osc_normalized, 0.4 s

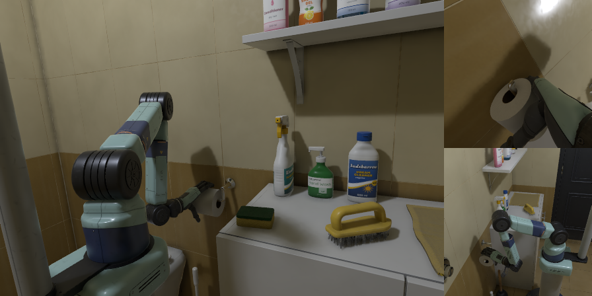R 492 57 708, 72 -34 -61, 65 0 76, 96, tips 15 -27 114, 21 121 114, 4 121 116, -13 122 112, -29 118 91. Camera -369 -526 1148, 85 48 -20, 48 -88 -6

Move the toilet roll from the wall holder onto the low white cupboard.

[0.000, 0.000, 0.000, 0.000, 0.000, 0.000, -1.00, -0.001, 0.071, 0.043, 0.000, 0.000, 0.000, 0.000, -0.031, 0.017, 0.000, -0.131, 0.059, 0.006, -0.109, 0.082]
